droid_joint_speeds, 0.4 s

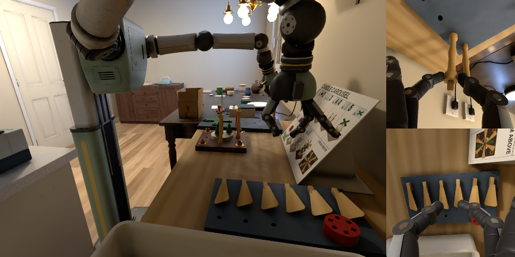R joints 119 49 -131 78 -70 29 128, 596 -410 203, 3 15 -99, 98 -20 0, 21, tips 0 -20 145, 23 100 132, 0 19 147, -23 99 132. L joints 96 8 -113 34 -68 2 59, 807 226 172, 37 18 -91, -50 87 -3, 17, tips 0 19 145, 23 -87 141, 0 -16 146, -23 -86 141. Torso joints 744. Base. Camera 389 -868 371, -4 95 -32, 100 3 -5

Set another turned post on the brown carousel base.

[0.00, 0.00, 0.00, 0.00, 0.00, 0.00, 0.00, 0.83, 0.000, 0.000, 0.000, 0.000, 0.000, 0.000, 0.000, 0.000, 0.000, 0.000, 0.000, 0.000, 0.17, 0.30, 0.21, 0.75, -0.20, -0.27, 0.31, 0.98, 0.000, 0.000, 0.000, 0.000, 0.000, 0.000, 0.000, 0.000, 0.000, 0.000, 0.000, 0.000, 0.000, 0.000, 0.000, 0.000]
